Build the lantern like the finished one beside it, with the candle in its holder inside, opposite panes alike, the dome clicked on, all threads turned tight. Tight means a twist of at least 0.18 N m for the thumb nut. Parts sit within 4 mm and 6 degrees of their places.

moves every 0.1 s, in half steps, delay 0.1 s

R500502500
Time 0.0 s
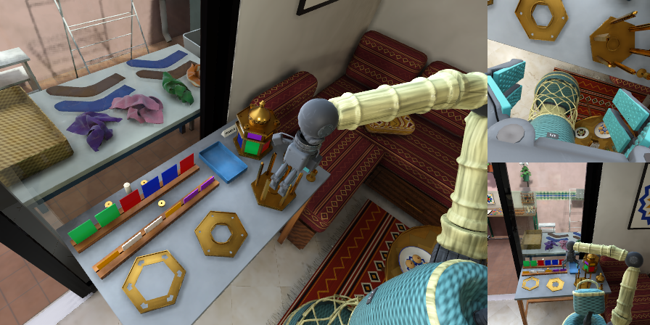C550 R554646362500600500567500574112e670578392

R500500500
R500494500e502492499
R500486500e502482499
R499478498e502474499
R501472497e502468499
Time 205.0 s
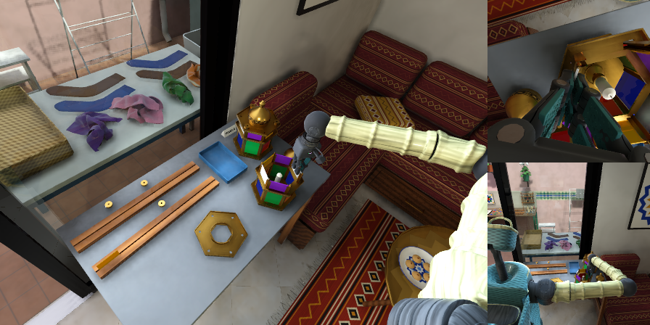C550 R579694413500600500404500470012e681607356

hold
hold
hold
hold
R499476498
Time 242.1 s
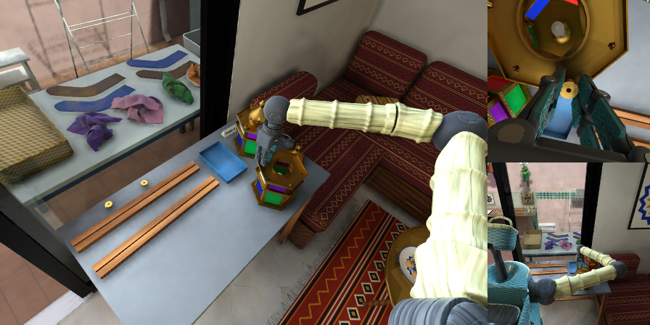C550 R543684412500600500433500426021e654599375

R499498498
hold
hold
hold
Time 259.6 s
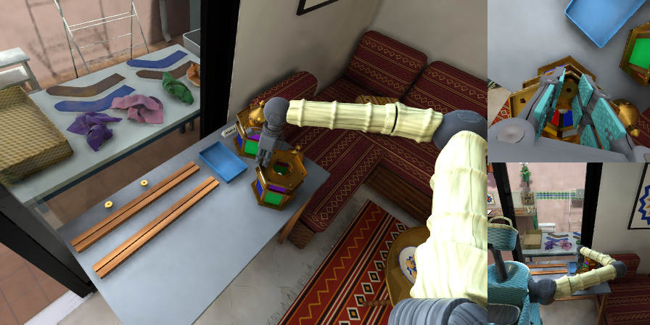C550 R543685412500600500552500585022e654598375

R499500498500600500500
R499500498500600500500e500502500
R499500498500600500500
R499500498500600500500
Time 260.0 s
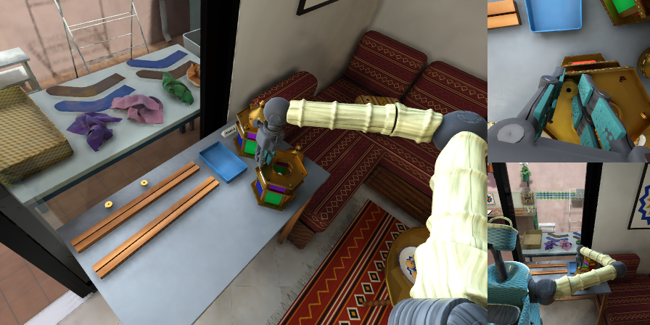C550 R543685412499600500594500534022e654598375

R499500498499600498500e498500501
R499500498499600498500
R499500498500600500500e500502500
R499500498500600500500
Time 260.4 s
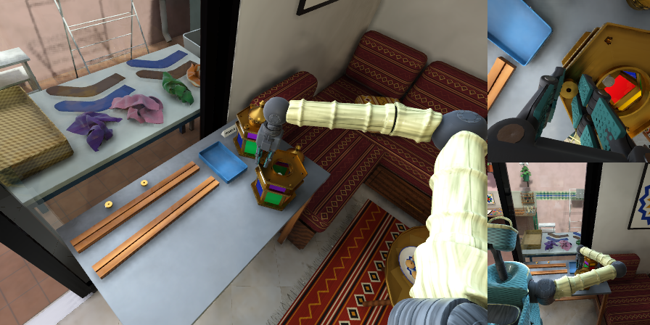C550 R543685412500600500587500450022e654598375

R499500498500600500500e500502500
R499500498502600499500
R499500498500600500500
R499500498500580500500e500502500
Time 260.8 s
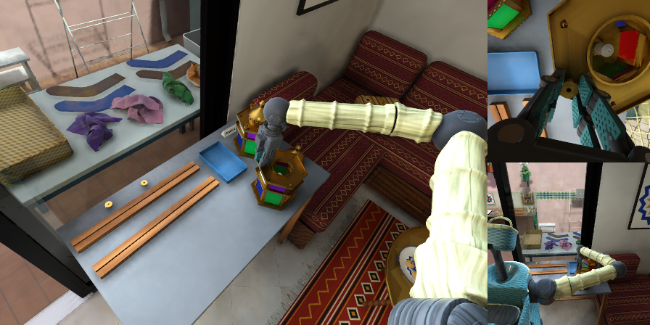C550 R543685412500600500537500407022e654598375

R499500498500550500511
R499500498500518500500
R499500498500490500500
R499498498500458500500
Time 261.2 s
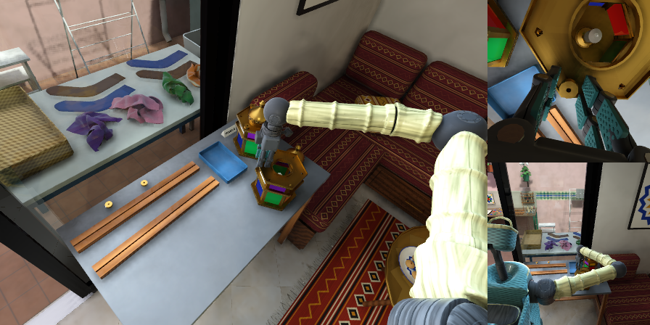C550 R543685412500600500510500401033e654598375

R499498498500424500500e498504501
R499498498500406500500
R500500500500402500500
R499500498500402500500e500500500
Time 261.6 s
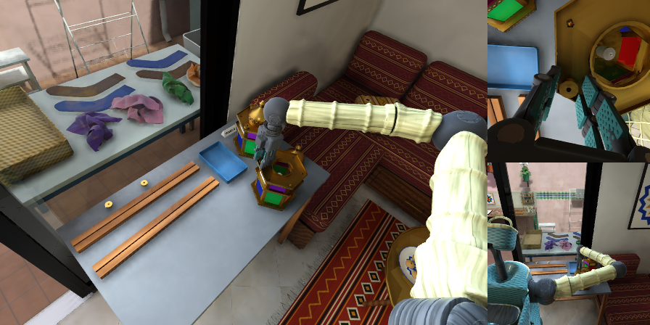C550 R543685412500600500569500427033e654598375

R499498498500402500500
R499498498500402500500
R499498498500402500500e500504500
R499500498500402500500
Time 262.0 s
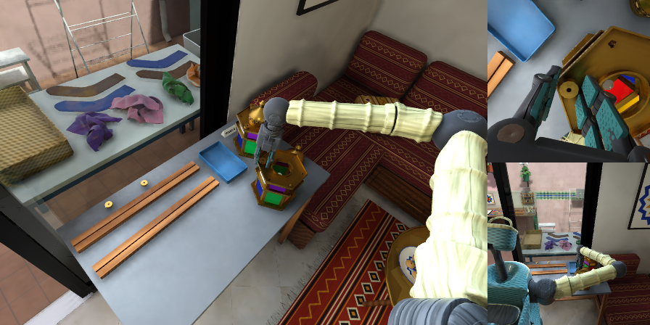C550 R542685412500600500600500494033e654598375

R500500500500402500500
R500496500500402500500
R501498497500402500500e500502500
R499500498500402500500
